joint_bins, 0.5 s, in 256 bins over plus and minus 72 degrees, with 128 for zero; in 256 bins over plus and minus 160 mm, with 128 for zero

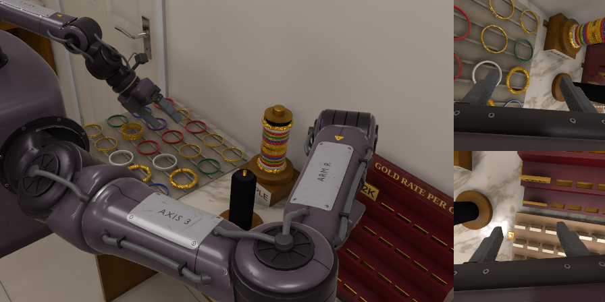R joints 127 75 -127 108 -71 12 112, 474 -345 167, 19 20 -96, 21 -97 -16, 78. L joints 113 75 -124 133 -35 -11 -24, 458 146 159, 48 -47 -74, 11 -81 58, 91. Torso joints 757. Base. Camera -62 -659 797, 54 59 -61, 76 -65 5

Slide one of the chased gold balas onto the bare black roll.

125 129 132 128 127 127 128 181 93 113 129 114 166 127 26 211 129 128 128 128
